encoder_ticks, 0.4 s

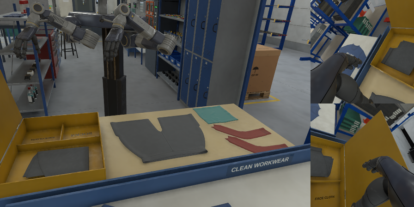R joints -49 95 58 100 -72 -97 -46, 512 -185 526, 0 0 -100, 100 0 0, 96, tips 15 -12 123, 21 106 124, 4 106 125, -13 107 122, -28 104 102. L joints 60 95 -49 112 80 -102 47, 441 238 540, 0 0 -100, -100 0 0, 96, tips 15 12 123, 21 -106 124, 4 -106 125, -12 -107 122, -28 -104 102. Torso joints 750. Base. Camera 1513 730 809, -89 -21 -41, -25 97 4
1495,3126,2703,3188,1234,945,1523,96,15,-12,123,21,106,124,4,106,125,-13,107,122,-28,104,102,2735,3126,1489,3317,2963,883,2579,96,15,12,123,21,-106,124,4,-106,125,-12,-107,122,-28,-104,102,750,0,0,2048

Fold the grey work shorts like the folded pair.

1497,3126,2704,3189,1235,945,1521,96,15,-12,123,21,106,124,4,106,125,-13,107,122,-28,104,102,2733,3127,1488,3318,2963,883,2582,96,15,12,123,21,-106,124,4,-106,125,-13,-107,122,-28,-104,102,750,-35,18,2205
